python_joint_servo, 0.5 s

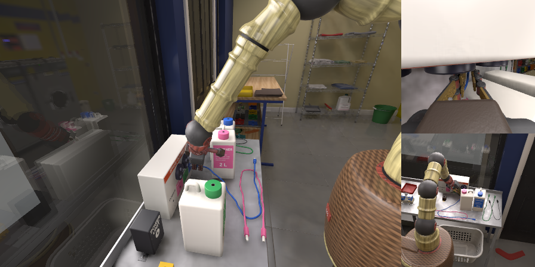R joints -11 30 37 82 -64 37 50, 688 -20 66, 29 -49 -82, 18 -81 55, 14. Torso joints 293. Camera 383 574 539, 39 -81 -44, -91 -41 -5
arm.servo_j([-0.198, 0.530, 0.637, 1.426, -1.112, 0.647, 0.878])
arm.gripper.move(0.014)
torso.move(0.293)

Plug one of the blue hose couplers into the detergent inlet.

arm.servo_j([-0.193, 0.509, 0.666, 1.421, -1.190, 0.609, 0.933])
arm.gripper.move(0.000)
